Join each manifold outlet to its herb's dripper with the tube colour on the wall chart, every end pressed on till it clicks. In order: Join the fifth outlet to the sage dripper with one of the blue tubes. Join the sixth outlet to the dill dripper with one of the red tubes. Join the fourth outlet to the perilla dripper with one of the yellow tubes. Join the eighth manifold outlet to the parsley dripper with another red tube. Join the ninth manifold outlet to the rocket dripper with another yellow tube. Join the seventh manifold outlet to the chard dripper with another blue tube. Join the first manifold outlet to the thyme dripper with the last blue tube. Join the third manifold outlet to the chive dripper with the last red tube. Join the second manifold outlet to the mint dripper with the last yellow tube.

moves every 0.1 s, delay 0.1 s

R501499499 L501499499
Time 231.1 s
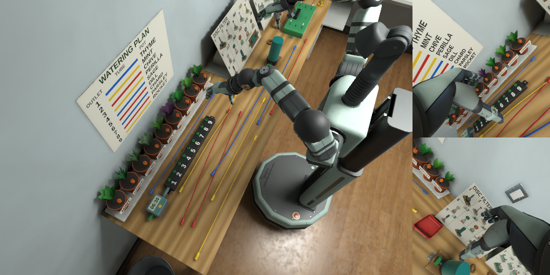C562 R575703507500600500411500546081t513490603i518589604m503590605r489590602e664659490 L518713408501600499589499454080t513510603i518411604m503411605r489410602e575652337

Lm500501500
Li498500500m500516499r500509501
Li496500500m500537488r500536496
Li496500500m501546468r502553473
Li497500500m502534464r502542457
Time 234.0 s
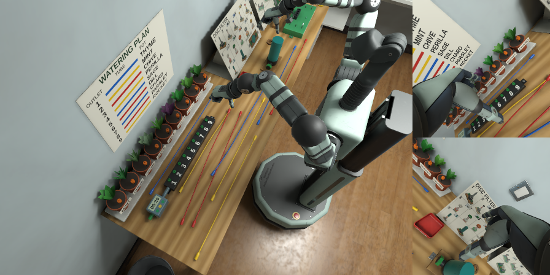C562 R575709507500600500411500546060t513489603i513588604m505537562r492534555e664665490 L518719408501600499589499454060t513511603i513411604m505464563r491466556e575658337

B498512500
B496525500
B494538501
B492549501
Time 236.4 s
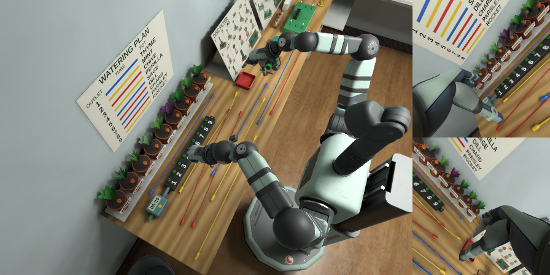C562 R553709443500600500411500546060t513489603i513588604m505537562r492534555e642665426 L497719343501600499589499455060t513510603i513411604m505464563r491466556e554658272

R489519506503500498500t500505501i500496501e483511514 L485516495498500501500t500495501i500504501
R485525509505500498500t500505502i500495502e480511512 L480521494498500501500t500496501i500505501
R481532512506500498500t500520503i500480503m500500498r500500498 L474527493497500502500t500495498i500504499
R479537513506500497500t500503500i500497500m501500500r500500501 L470530492496500503500t500494495i500503496r500500501
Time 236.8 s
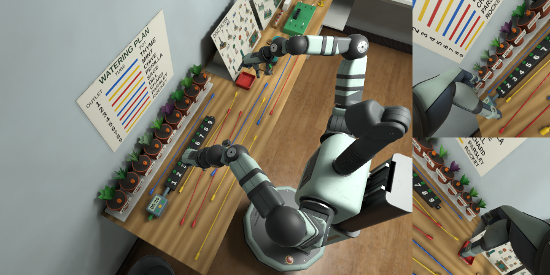C562 R548719446503600505411500546052t513495605i513583606m505537562r492534555e637669431 L490727341499600496589499455050t513504605i513419606m505464562r491466555e550660274

R477540514507500497500t500501496i500500494m500500501r500500501 L468533492496501503500t500493493i500505492
R477541514507500497500t500500491i500503489m500500501 L468534491497501502500t500495493
R476541514507500497500t500506487i500498488 L468535491497500502500t500495493i500505492
R477541515508500497500t500509488i500495488 L468534491496500503500t500495493i500507492
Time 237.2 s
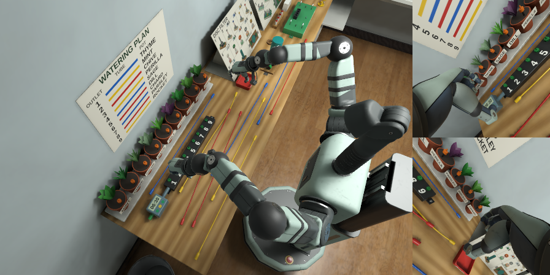C562 R538735453508599515411501546039t513503600i513573600m505537562r491534556e625672432 L476741338496600491589499454038t513495597i513425599m505464562r491466556e541666278

R477541515508500497500t500510492i500493493 L468534491496500503500t500493495i500509494
R477541515507500497500t501510497i501491497 L468534491496500503500t501491497i501509497
R477541514506500497500t501510499i501490500 L469535493497501503500t501489498i501510499
R477541514506500498500t501509500i501490500e463528499 L470536496497501502500t501490499i501505500
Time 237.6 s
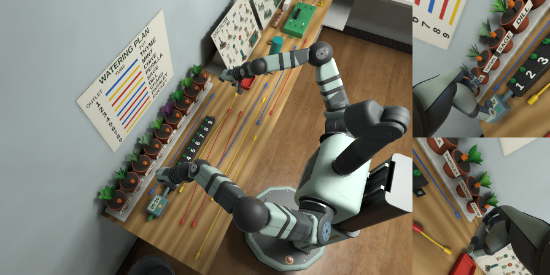C562 R528753460513596525411501546022t514515591i513564592m505537562r491534556e609678432 L462755334493599485589499454024t514486591i514437592m505464562r491466556e533674284

R478542513505500499500t500504499i501495498m500500499r500500499 L473537500498500502500t501492500i501505500
R479541512t499494500i500499500m500501500r501500500 L477537505t499500500i500502499r500500499
R482536510501500500500t500496500i500499500m500500501r501500500 L482534506t500497498i501509496m500500498r500500498
R485530507t500501500m500500501r500500501 L486528506t500504500i500502500m500500501r501500500
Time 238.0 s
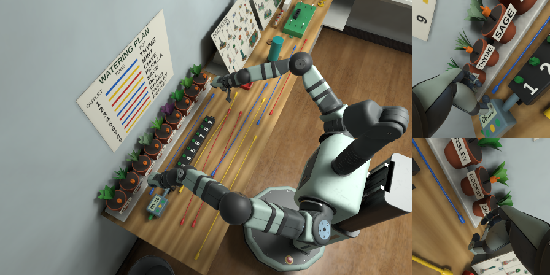C562 R519771466516594530411500546017t514518590i514558591m505537562r492534555e595690431 L451771335491598483589500454013t514479591i514443591m505464562r491466555e525686291

R489522505i500498500r499500500 L490521505t501500500m500500501r500500501
R493515504t500505500 L494514503t500499500i500500501r500500501
R498507502t501506498i501493498m500500499r500500499 L498507501t501490497i502509497m500500498r500500498
Rt502513495i503486494m500500497r500500497 L500502500t500499500i500499500m500499500r500501500
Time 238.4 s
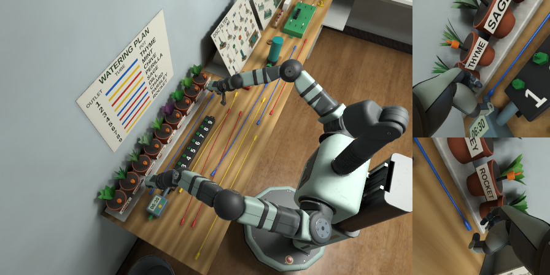C562 R514779468516594530411500546012t514522590i514556591m505537563r491534556e589698430 L446780337491598483589500454010t514478590i515446591m505464562r492466556e521694295

Rt500500501i500501501m500500499r501500500 Lt500501501i499497501m500500501
R501499499t500496502m500500501r500500501 Lr500500501
hold
L501499500
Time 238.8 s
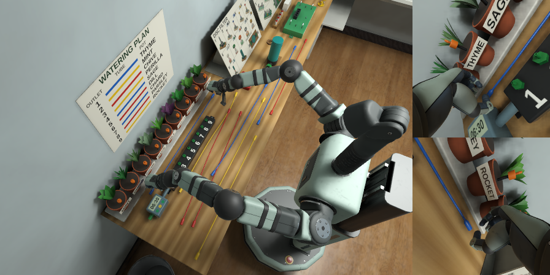C562 R514780468516594530411500546008t515524590i515554591m505537562r492534555e588698430 L446780337491598483589500453010t514477590i515445591m505464562r492467555e521695296

R501499499 L502498500
hold
R502498499
hold
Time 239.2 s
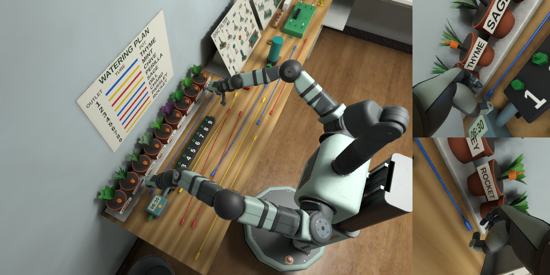C562 R514780468516594530411500546011t515523590i515555592m505537562r492534555e588698430 L447780337491598483589500453010t514477590i514445591m505464563r492466555e521695296

hold
hold
R501505499t499497500i499503500
R500510500t500499500i500502500
R499514500t499496500i499505500
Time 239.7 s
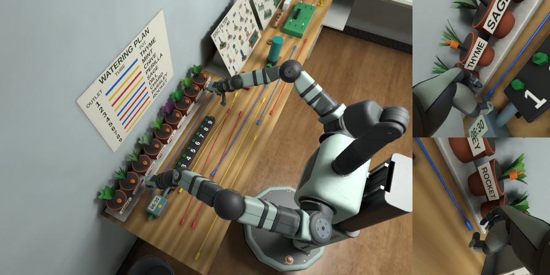C562 R514781468516594530411500546013t514521590i514557592m505537562r492534555e588699430 L447779337491598483589500454010t514477590i514445591m505464563r492466555e521695296

R499515500501500500500t499495500i499505500
R500514500
R499510501
R499509501t500499500
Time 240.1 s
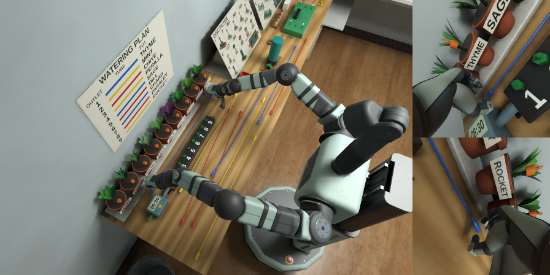C562 R513787468516594531411500546020t513517590i514562592m505537562r492534555e586703429 L446780337491598483589500454010t514477590i514445591m505464563r492466555e521695296

R499508500t500502500i500498499
R500505500t501505500i501494500
R500502500
R501501500i501495500
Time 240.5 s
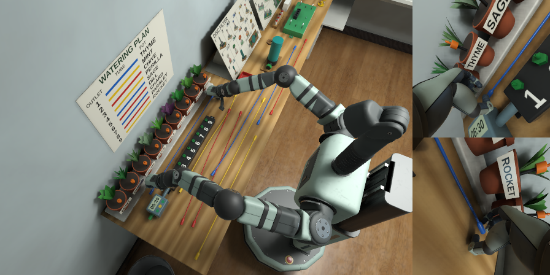C562 R513790468516594531411500546015t514519590i514558592m505537562r492534555e585705429 L447779337491598483589500454010t514477590i514445591m505464563r492466555e521695296

Rt500502500i500495500
Rt500502500i500495500
Rt500503500i500495500
Rt501503500i501495500
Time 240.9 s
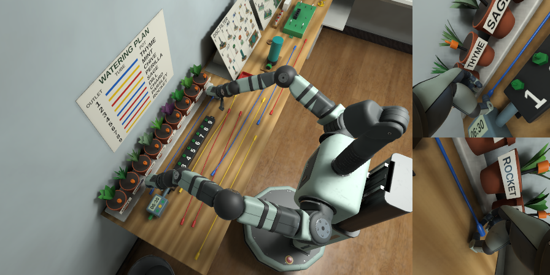C562 R513790468516594531411500546009t514523591i515553592m505537562r492534555e585706429 L447780337491598483589500454010t514477590i514445591m505464563r492466555e521695296

Rt501504500i501495500
Ri500495500
Rt500503500i501495500
Rt500500499i501498499
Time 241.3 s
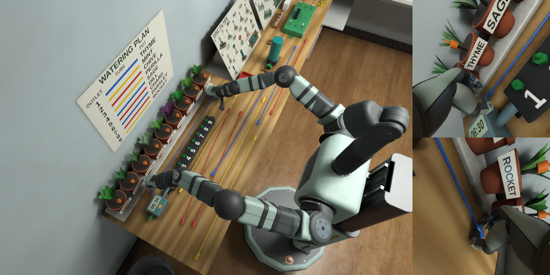C562 R513790468516594531411500546003t515526591i515548592m505537562r492534555e585706429 L447780337491598483589500454010t514477590i514445591m505464563r492466555e521695296

Rt500504497i501495496m500500498r500500498
Rt500508495i501492494m500500497
Rt501508496i501494496r500500497
Rt501504499i501497499m500500497
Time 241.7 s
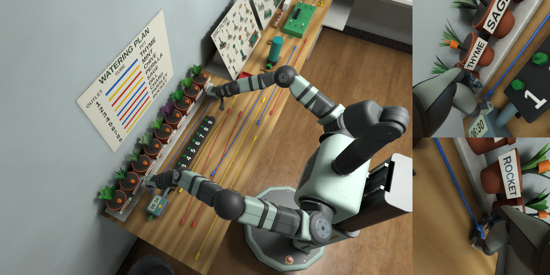C562 R513790468516594531411500546002t515527590i516546591m505537560r492534554e585706429 L446780337491598483589500454010t514477590i514445591m505464563r492466555e521695296

Rt500502500i500498499r500500498
Rt500502499m500500497r500500498
Rr500500498
R501497500t500505499i501495498m500500497r500500498
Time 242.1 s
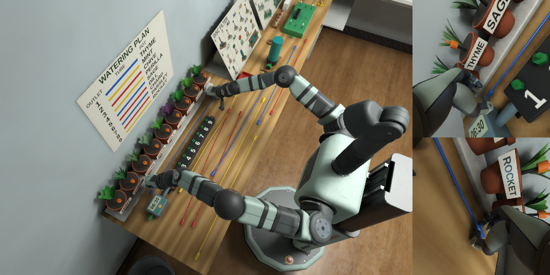C562 R513790468516594531411500546003t515527590i515547591m505537557r492534551e585706429 L447780337491598483589500454010t514477590i514445591m505464563r492466555e521695296

R501492501
R503490504
R506493507m500501499r500501499
R506497507
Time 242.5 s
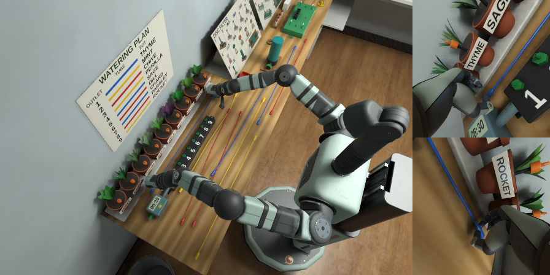C562 R513788470516594531411500546002t514527590i516547592m505537554r492534549e585704429 L446780337491598483589500454010t514477590i514445591m505464563r492466555e521695296

R504499504
hold
Rt501504498r500501499
hold
